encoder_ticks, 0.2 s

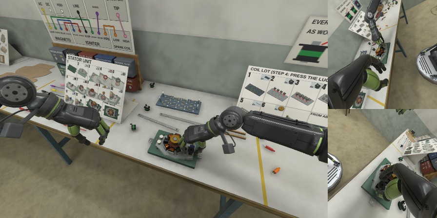R joints 78 41 -93 99 99 -48 -36, 448 -68 862, 1 0 -100, 8 100 0, 31, tips 15 24 124, 24 70 125, 6 70 125, -10 40 66, -22 40 59. L joints 124 81 -118 123 116 -60 -33, 360 254 1005, -1 1 -100, -36 93 1, 24, tips 15 -27 124, 24 -66 125, 6 -66 126, -10 -41 66, -21 -39 60. Torso joints 404. Base. Head 6 41. Camera 106 9 1381, 75 7 -66, 10 -100 0
2934,2515,992,3176,3180,1500,1642,31,15,24,124,24,70,125,6,70,125,-10,40,66,-22,40,59,3456,2968,701,3444,3370,1365,1671,24,15,-27,124,24,-66,125,6,-66,126,-10,-41,66,-21,-39,60,404,0,0,2048,2112,2517

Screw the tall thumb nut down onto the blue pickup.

2913,2484,1027,3108,3275,1413,1439,23,15,28,124,23,67,125,7,66,125,-10,40,65,-21,39,60,3456,2968,701,3444,3370,1365,1671,24,15,-27,124,24,-66,125,6,-66,126,-10,-41,65,-21,-39,60,404,0,0,2048,2114,2516
